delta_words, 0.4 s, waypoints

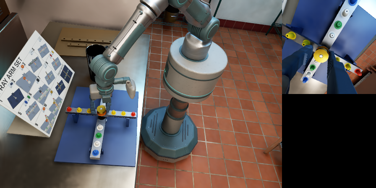R -83 772 553, 0 100 0, 98 0 22, 47. Base. Camera 1777, 7 76 64, 100 -10 0

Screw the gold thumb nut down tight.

R left 11 away 15 ccw 51 B500500500
